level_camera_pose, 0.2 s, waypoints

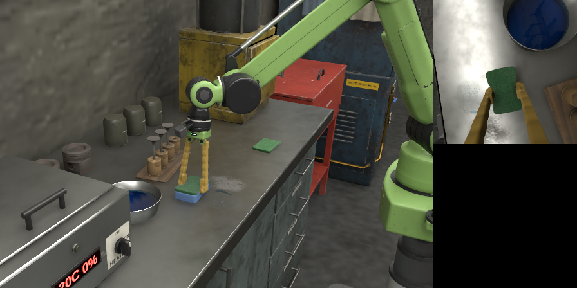R -44 614 1120, -7 98 -16, -92 0 40, 48. Camera 641, 1 40 92, 100 -3 0
R489653530493598484408500540048

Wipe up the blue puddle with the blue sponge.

R494654534493598484409500541047
